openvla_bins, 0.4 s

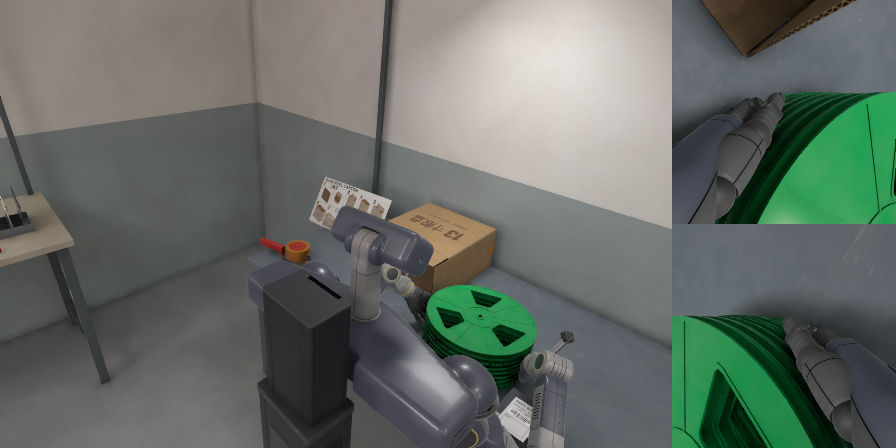R 513 376 1240, -42 -20 89, 57 70 43, 30, tips 55 104 74, 26 143 97, 5 154 101, -17 145 98, -39 123 85. L 358 294 1391, 82 47 -33, -10 -45 -89, 29, tips 55 -104 74, 26 -143 97, 4 -153 102, -17 -145 98, -40 -122 85. Base. Camera 996, 2 -89 -46

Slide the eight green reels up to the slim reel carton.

128 128 128 128 128 128 39 128 128 128 128 128 128 128 128 128 128 128 128 128 128 128 128 128 128 128 128 128 38 128 128 128 128 128 128 128 128 129 128 128 128 128 128 128 119 136 128
